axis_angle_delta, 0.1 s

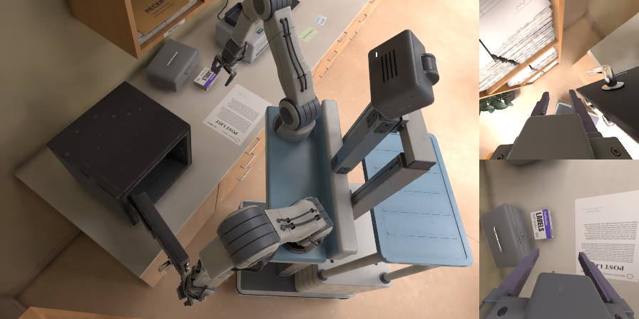R 538 -529 174, 20 -24 -95, -73 61 -30, 80. L 596 357 162, 22 8 -97, 42 -91 2, 40. Camera 548 438 1235, -9 -47 -88, -99 -3 12

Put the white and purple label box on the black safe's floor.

right position: 2.3 -2.2 -3.1; rotation: -0.65 0.74 0.16 11.4
left position: 2.5 0.0 -2.2; rotation: -0.04 -0.24 -0.97 22.0
